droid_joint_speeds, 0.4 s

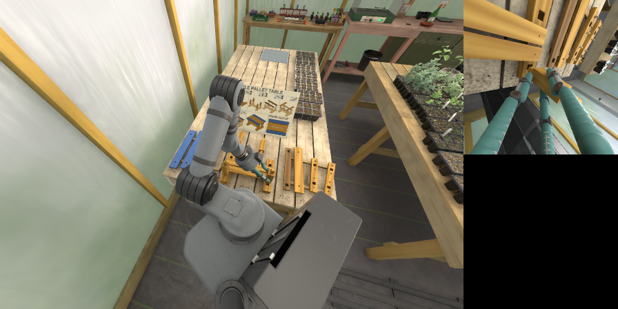R joints -15 84 46 140 87 -50 54, 129 -282 106, -57 -33 -75, 8 -93 35, 38. Torso joints 788. Base. Camera -9 116 834, 41 -42 -81, -72 -70 0

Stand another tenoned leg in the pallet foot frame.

[-0.02, -0.01, 0.07, -0.01, -0.01, -0.06, 0.01, 0.77, 0.000, 0.000, 0.000, 0.000]
